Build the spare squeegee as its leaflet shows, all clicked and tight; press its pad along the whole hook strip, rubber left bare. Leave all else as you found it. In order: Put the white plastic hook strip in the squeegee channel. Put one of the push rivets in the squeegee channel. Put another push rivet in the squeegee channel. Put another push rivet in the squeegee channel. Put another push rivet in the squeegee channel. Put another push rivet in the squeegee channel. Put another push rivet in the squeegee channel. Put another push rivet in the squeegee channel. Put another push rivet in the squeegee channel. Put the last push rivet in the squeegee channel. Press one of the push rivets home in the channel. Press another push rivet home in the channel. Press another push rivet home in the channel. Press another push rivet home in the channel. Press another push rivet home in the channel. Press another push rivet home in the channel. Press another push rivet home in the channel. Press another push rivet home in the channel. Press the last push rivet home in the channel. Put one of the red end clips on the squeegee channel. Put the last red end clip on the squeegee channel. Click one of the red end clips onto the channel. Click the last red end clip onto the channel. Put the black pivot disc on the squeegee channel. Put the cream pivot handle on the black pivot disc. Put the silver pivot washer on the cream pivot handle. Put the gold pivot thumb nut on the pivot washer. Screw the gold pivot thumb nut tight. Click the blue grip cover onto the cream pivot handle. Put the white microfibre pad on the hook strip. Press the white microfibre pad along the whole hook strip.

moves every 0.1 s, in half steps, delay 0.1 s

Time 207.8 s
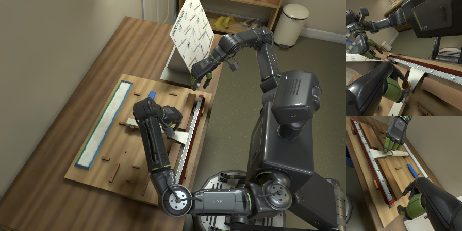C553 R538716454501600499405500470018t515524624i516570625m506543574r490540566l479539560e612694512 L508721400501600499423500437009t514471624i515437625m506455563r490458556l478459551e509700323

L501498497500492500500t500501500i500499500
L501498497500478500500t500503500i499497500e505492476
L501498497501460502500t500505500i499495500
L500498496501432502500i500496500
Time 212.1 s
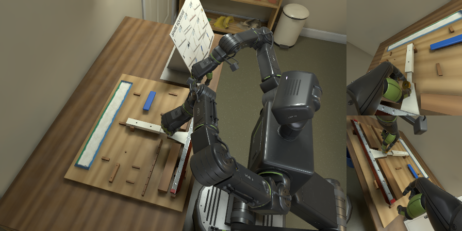C553 R538716454500600499405500470018t515524624i516570625m506543574r490540566l479539560e611694512 L507721400501600499600499502010t516472624i515437626m507456564r490459557l479460552e529660322

L502498499500608500500t499486496i502514495m500499499r499499499l500499499
L502498499500606500500
L501500497500600500500e477566438
L501498497502598499500e470578458
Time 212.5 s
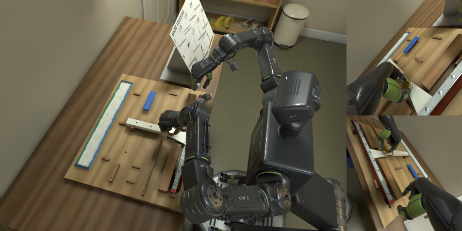C553 R538716454501600499405500470018t515524624i516570625m506543574r490540566l479539560e612694512 L507721401501600499572499431010t516472624i515437625m507455563r490458556l478458551e523673306

L502498499502600499500e454606481
L500498500499602498500e448618510
L499500498499602498500
L501500497500604500500
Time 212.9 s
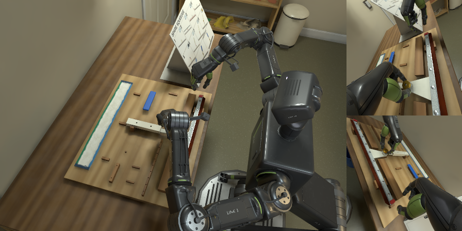C553 R538716454501600500405500470018t515524624i516570625m506543574r490540566l479539560e612694512 L507721401500600498506498400010t516472624i515437625m507455563r490458556l478458551e514694306

L504498498500606500500
L505498498500602500500
L504498498500584500500e487508569
L504498498500560500500e495494548
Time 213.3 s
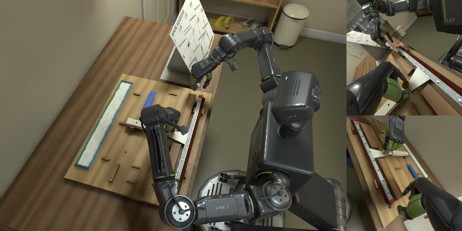C553 R538716454501600499405500470018t515524624i516570625m506543574r490540566l479539560e611694512 L508721400500600499437499422010t516472624i515437625m507455563r490458556l478458551e510700320

L504496498500532500500
hold
L501498497
Lt498486496r500499499
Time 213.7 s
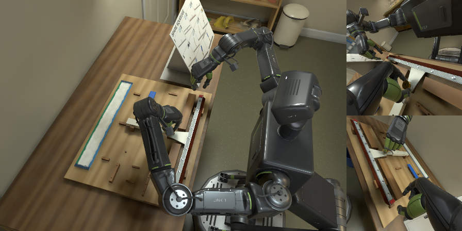C553 R538716454501600499405500470018t515524624i516570625m506543574r490540566l479539560e612694512 L508721401500600499422500437010t516472624i515437625m507455563r490458556l478458551e510699323

Lt499490497i502510497
L501498497500496500500t500497499i501503499r500499500
L501498497500490500500t500501500i500499500r500501500
L501498497500476500500t500503500i499497500
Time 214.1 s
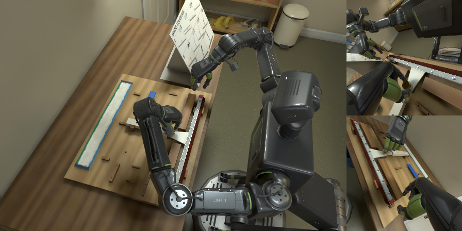C553 R538716454501600499405500470018t515524624i516570625m506543574r490540566l479539560e612694512 L508721401500600499424499435012t516472624i515436625m507455563r490457556l478458551e510699323

L501496497501456502500t500504500i500497500e507490457
L501498497501428502500i500497500
L501498497501406502500t500501500i500497500m500501502r500501502l500501501
L501498497502398499500m500501506r500501506l500501504e526464431
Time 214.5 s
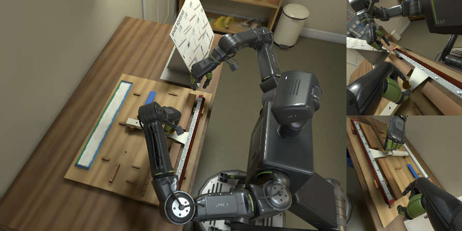C553 R538716454501600499405500470018t515524624i516570625m506543574r490540566l479539560e612694512 L508721401499600498448498414017t516476624i515433626m507455563r490458556l478458551e511697315

L501496497502398499500r500500505l500501503
L502498499503400501500m499500506r500500503l501501505e532436464
L502498499503402501500m499500502r500500502
L501498497502402499500t499500500m500500502r500500502l500500503
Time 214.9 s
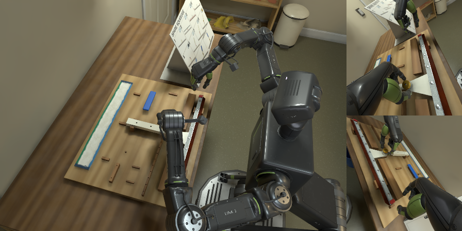C553 R538716454501600499405500470018t515524624i516570625m506543574r490540566l479539560e612694512 L507722400500600498521499402018t516476624i515430626m507456569r490459561l478460555e517687304

L502500499502402499500m500500502r500500502l500500502e523432531
L500498500500400500500r500500502
L500498500500396500500m500500502r500500502
L502498499500394500500m500500502r500500502l501500501e521438587
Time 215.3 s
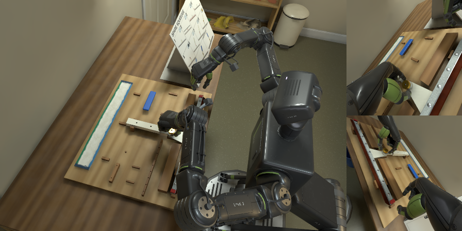C553 R538716454501600499405500470018t515524624i516570625m506543574r490540566l479539560e611694512 L507722400501600499581499441018t515476624i515430626m506456571r490459564l478460558e522673309

L502498499500392500500m500500502e528440597
L501498497500392500500m500500502e532448602
L501498497499392498500
L501498497499394498500l500501500e521484596
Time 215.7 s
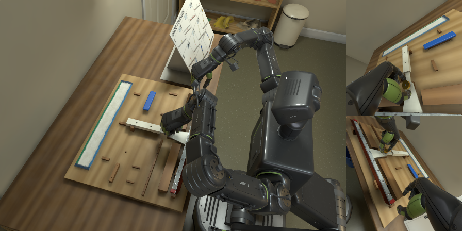C553 R538716455501600499405500470018t515524624i516570625m506543574r490540566l479539560e611694512 L507721400500600500597500525017t515476624i515430626m506457574r490459566l479460559e529660333

L501500497499394498500
L501498497499406498500e520496574
L502500499499428498500e525492557
L502498499500458500500
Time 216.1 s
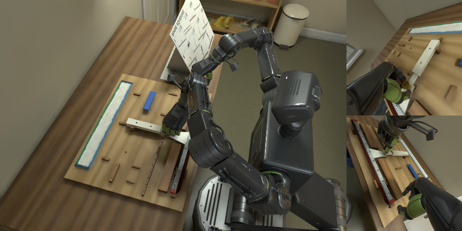C553 R538716455501600499405500470018t515524624i516570625m506543574r490540566l479539560e611694512 L507721400501600500561499580017t515476624i515430626m506457574r490459566l479461559e531659346

L501498497500484500500
L501498497500496500500
hold
Lt500499500i500502500
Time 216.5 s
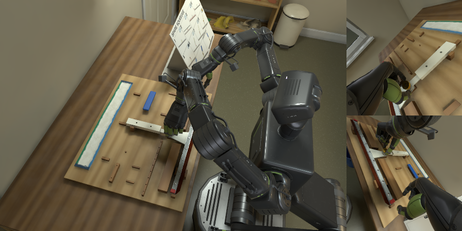C553 R538716454501600499405500470018t515524624i516570625m506543574r490540566l479539560e611694512 L507721400500600500544500590017t515476624i515430626m506457574r490459566l479461559e534658350

Lt500495500i500506500
hold
Lt500496500i500506500
Lt500496500i500502500
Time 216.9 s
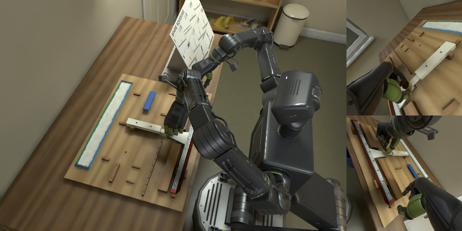C553 R538716454501600499405500470018t515524624i516570625m506543574r490540566l479539560e611694512 L507721400500600500544500590012t515473624i515434626m506457574r490459566l479461559e534658350

Li501505498
Lt501492498i502510497m500500498r500500498l500499498
Lt501487496i502515495m500500497r500500497l501500497
Lt501486496m500500497l501499497
L501498497500514500500t501486496i502515496m500500497r500500497l501499497
L500498496500536500500m500500497r500500497
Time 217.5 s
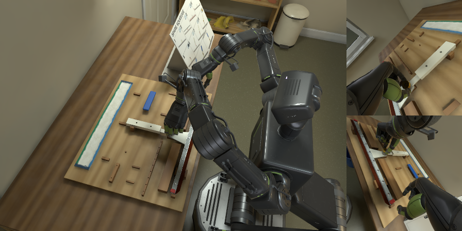C553 R538716454501600499405500470018t515524624i516570625m506543574r490540566l479539560e611694512 L507721400500600500544500590009t515471624i515437625m507456572r490459563l479461557e533658350

L498498496500562500500m500500497l500500498
L498498496500586500500m500500497r500500497l500500498e496488436
L499498498501602502500
L499498498501606502500m500500497r500499497l500499498
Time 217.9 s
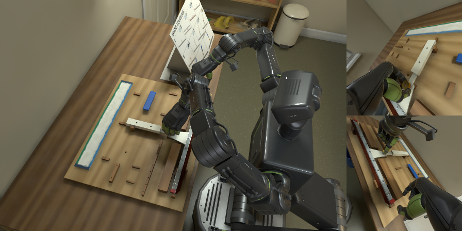C553 R538716454501600499405500470018t515524624i516570625m506543574r490540566l479539560e611694512 L507721400501600500583500555009t516471624i515437625m507456568r490459559l479460554e532657337

L500500500502606499500e478520402
L502500499500606500500m500500497l500499498
L502500499500606500500r500499499
L502500499500606500500e473560409
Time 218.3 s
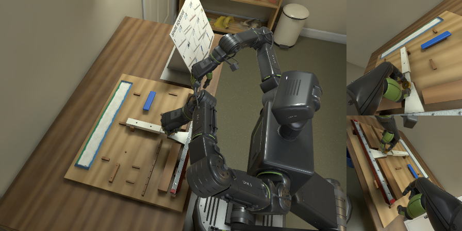C553 R538716454501600499405500470018t515524624i516570625m506543574r490540566l479539560e611694512 L507721400500600499599499489009t516471624i515437626m507456565r490459557l478459552e528661321

L501500497500604500500t500486496m500499499
L499500498499600498500r499499499
L499498498501598497500e469582461
L500498500502600499500e456606485
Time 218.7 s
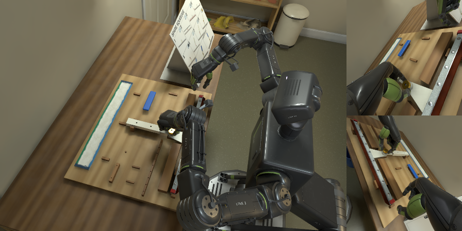C553 R538716454501600499405500470018t515524624i516570625m506543574r490540566l479539560e612694512 L507722400500600498563499423010t516471624i515437626m507455563r490458556l478459551e522674305

L501498497502602499500e453612512
L499500498499604498500
L502500499499606498500
L502498499499606498500
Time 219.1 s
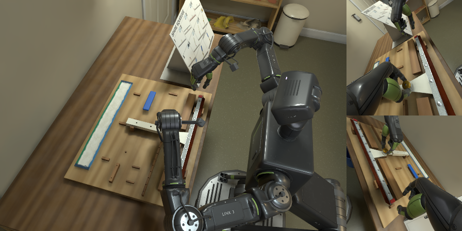C553 R538716454501600499405500470018t515524624i516570625m506543574r490540566l479539560e611694512 L507722400500600499484499401010t516471624i515437626m507455563r490457556l478459551e513697309

L502498499499600498500
L502498499499580498500e487510569
L504498498499554498500e496490545
L504498498498526501500
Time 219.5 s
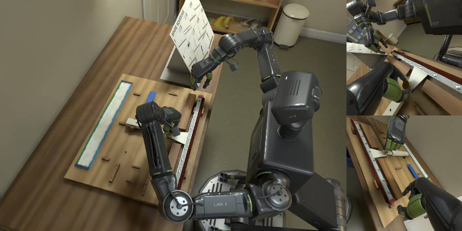C553 R538716454501600499405500470018t515524624i516570625m506543574r490540566l479539560e611694512 L507722400500600499431500428010t516471624i515437626m507455563r490457556l478459551e510701321

L502498499498508501500
hold
hold
hold
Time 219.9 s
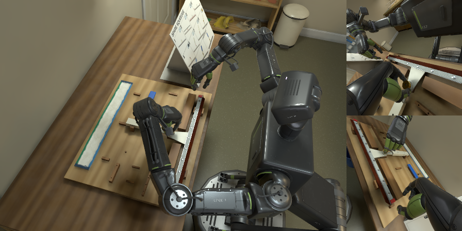C553 R538716454501600499405500470018t515524624i516570625m506543574r490540566l479539560e611694512 L507722400500600499423499437010t516471624i515437626m507455563r490457556l478459551e510699323

L501498497500498500500t499491498i501509498
L501498497500492500500t500498500i500501500
L501498497500476500500t500502500i500498500
L499498498501458502500t501504500i500496500
L498498496501432502500t500505500i500494500m500500502r500501501l500501501
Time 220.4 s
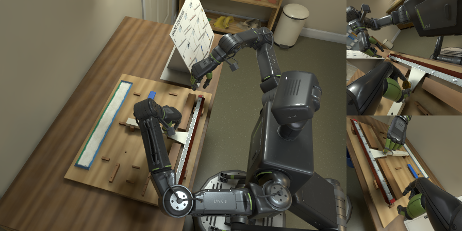C553 R538716455501600499405500470018t515524624i516570625m506543574r490540566l479539560e611694512 L507722401500600499428499430012t515473625i515436626m507455563r490457556l478459551e510699321

L500498496500408500500m500501505r501503503l501502503e519476426
L501498497502398499500t500501500m500500506r500502506l501502505
L501498497503396501500t500499500m499500506r500501504
L501498497503398501500i500501500m499500502r500500503
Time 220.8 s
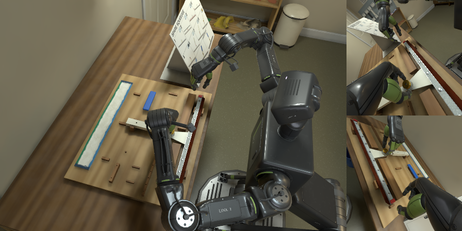C553 R538716454501600499405500470018t515524624i516570625m506543574r490540566l479539560e612694512 L507722400500600498482498402019t515477625i515430626m507456568r490460559l479461554e513695308

L502496499502400499500m500500502r500500502l500500502e527438486
L502498499502400499500m500500502r500500502
L502498499500400500500r500500502l500500502
L502498499500398500500m500500502r500500502
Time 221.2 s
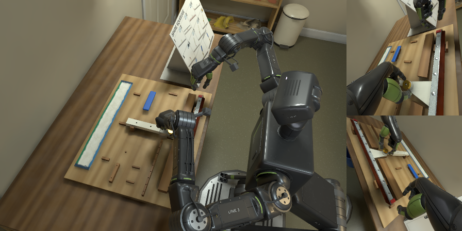C553 R538716454501600499405500470018t515524624i516570625m506543574r490540566l479539560e611694512 L507722400500600499554499416017t516476625i515430626m506456571r490460563l478461557e519683304

L502498499500396500500m500500502r500500502l500500502e516434570
L499498498500394500500r500500502
L499496498500394500500m500500502
L501498497500394500500e520458598
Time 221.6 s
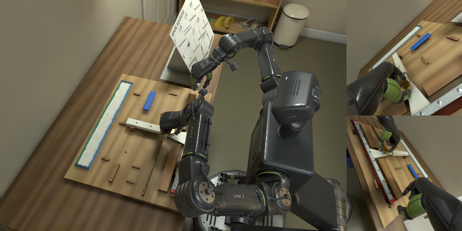C553 R538716454501600499405500470018t515524624i516570625m506543574r490540566l479539560e611694512 L507722400500600500599500486017t516476625i515431626m506456573r490460566l478461559e523668322

L503500497499394498500
L503500497499394498500l501500500e530468596
L503500497497396499500e540468589
L504496498497414499500e540474574
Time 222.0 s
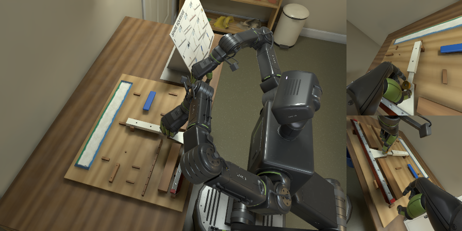C553 R538716454501600499405500470018t515524624i516570625m506543574r490540566l479539560e611694512 L507722400500600501585499552017t516476625i515431626m506456574r490460566l478461559e527662337

L504496498499436498500
L501496497502462499500
hold
L501500497
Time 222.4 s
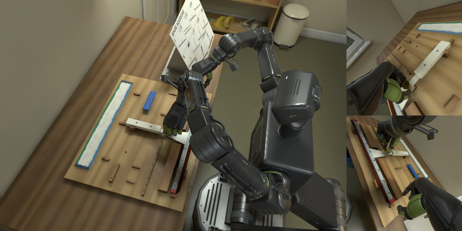C553 R538716454501600499405500470018t515524624i516570625m506543574r490540566l479539560e611694512 L507721400500600501549499587017t516476625i515431626m506456574r490460566l479461559e532660348

hold
hold
hold
Lt499494500i500507500
hold
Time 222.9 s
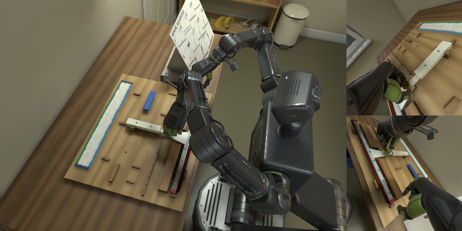C553 R538716454501600499405500470018t515524624i516570625m506543574r490540566l479539560e611694512 L507721400500600501550499587017t516476625i515431626m506456574r490460566l479461559e531660348

Lt499494499i500508499
Lt500498499
Lt501492498i502509497m500500499r500500499
Lt501487497i502514496m500500497r500500497l500500497
L501498497500508500500t502483496i503516495
L499498498500528500500i502515495m500500497r500500497l501500497e504492485
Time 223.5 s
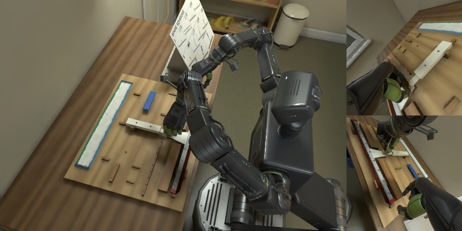C553 R538716454501600499405500470018t515524624i516570625m506543574r490540566l479539560e611694512 L507721400501600500550499587010t515472625i516437626m506456573r490460565l479461559e531660348

L499498498500552500500m500500497r500500497l501499498
L498498496501578502500m500500497l501499498
L497498499501596502500m500500497r500500497l500500498
L497498499500604500500t500485495m500500497l500500498e483506413
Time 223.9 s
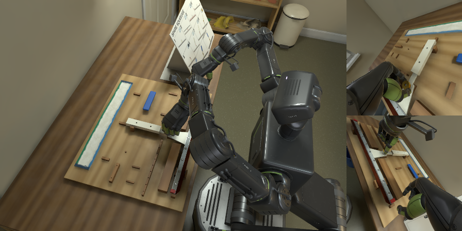C553 R538716455501600499405500470018t515524624i516570625m506543574r490540566l479539560e611694512 L507721400501600500578499563010t516472625i515438626m507456570r490460561l479460555e531658341

L497498499500604500500m500500497r500499497l500500498
L498498501502604499500
L500500500502604499500m500500497r500499498l500499498e477546405
L500498500500604500500
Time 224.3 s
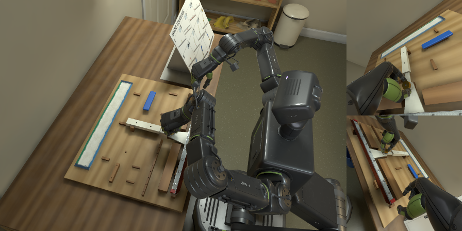C553 R538716454500600499405500470018t515524624i516570625m506543574r490540566l479539560e611694512 L507722400501600499600499490010t516472624i515438625m507456566r490459558l479460553e526663321

L500498500500602500500
L500498500502600499500m500499498r499499499l500499499
L500498500502598499500
L502498499502596499500e464594483
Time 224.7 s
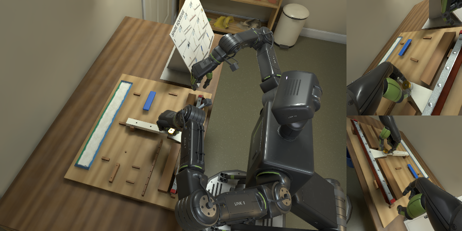C553 R538716454501600499405500470018t515524624i516570625m506543574r490540566l479539560e612694512 L507722401501600498558498419010t516472624i515438625m507455563r490458557l478459551e520679304

L502498499501598497500t499485496r500498499
L499500498499602498500
L502498499499604498500
L502498499499604498500
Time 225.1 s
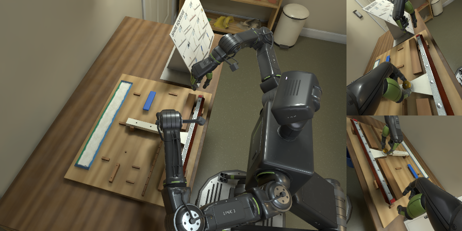C553 R538716454501600499405500470018t515524624i516570625m506543574r490540566l479539560e612694512 L507722401500600498488498401010t517472624i515438625m507455563r490457556l478458551e513695309

L502498499499602498500
L502498499501586497500
L502498499501562497500
L502498499500534500500
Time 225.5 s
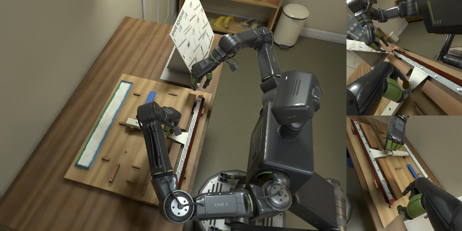C553 R538716454501600499405500470018t515524624i516570625m506543574r490540566l479539560e611694512 L507722401500600499433499426010t517472624i515438625m507455563r490457556l478458551e510700320

hold
Lt497485495
hold
Lt498489497i502512497
